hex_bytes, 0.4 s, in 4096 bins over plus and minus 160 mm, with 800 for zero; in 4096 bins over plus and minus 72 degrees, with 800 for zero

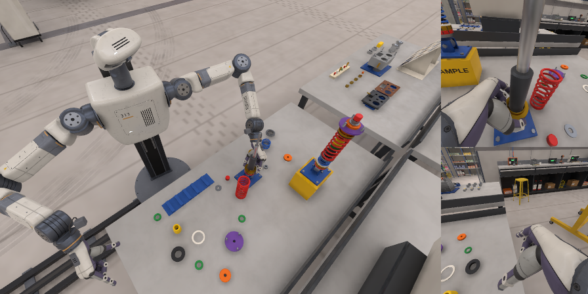R -337 791 100, 59 80 11, 19 0 -98, 72, tips 15 -12 123, 15 106 124, 6 43 74, -10 40 66, -21 39 60. L 178 892 540, -43 77 -47, -74 0 68, 35, tips 16 -13 124, 16 -81 125, 6 -45 62, -10 -43 56, -22 -42 51. Base. Camera 987, 2 80 60, 100 -3 0

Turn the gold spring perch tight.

8008008008008008004048008008008008008008008008008008008008008008008017FF7FB7947FF881C9A800800800800800800800800800800800800800800800800800800
